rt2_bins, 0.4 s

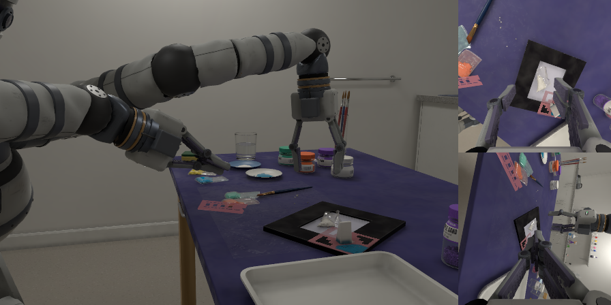R 399 242 148, 37 81 -45, 19 41 89, 0. L 500 461 122, 7 4 -100, 99 13 8, 70. Camera 776 -307 300, -53 83 -19, 84 54 0

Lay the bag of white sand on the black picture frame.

0 128 128 128 128 128 128 255 112 121 145 128 128 128 107
